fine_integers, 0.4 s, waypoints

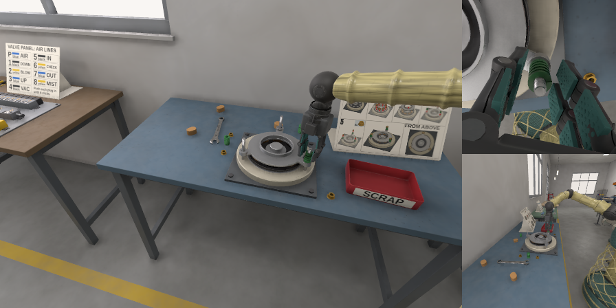R 656 -458 123, -2 -1 -100, -83 -55 2, 36. Base. Camera 133 -25 609, 75 -22 -62, -28 -96 0
65598,-45825,12272,27530,-14762,-203,3630,0,0,0

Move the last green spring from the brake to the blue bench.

65516,-45831,11170,27574,-14777,-121,3630,1,0,-2
